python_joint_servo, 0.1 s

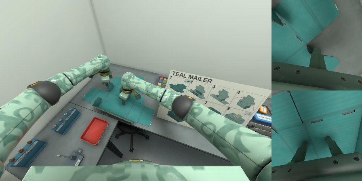R joints 60 -4 -69 58 79 -95 20, 500 70 16, 7 16 -98, -91 42 0, 56. L joints 71 21 -72 58 89 -102 -7, 604 213 65, 11 13 -99, 95 27 15, 0. Torso joints 392. Base. Head 0 50. Camera 124 -1 565, 64 0 -76, 0 -100 0
right.servo_j([1.044, -0.078, -1.208, 1.018, 1.376, -1.652, 0.347])
right.gripper.move(0.056)
left.servo_j([1.243, 0.364, -1.255, 1.013, 1.549, -1.787, -0.118])
left.gripper.move(0.000)
torso.move(0.392)
base.move(0.000, 0.000, 0.000)
head.move(0.000, 0.871)

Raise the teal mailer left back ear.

right.servo_j([1.032, -0.084, -1.212, 0.994, 1.368, -1.629, 0.325])
left.servo_j([1.229, 0.341, -1.265, 1.039, 1.544, -1.791, -0.067])
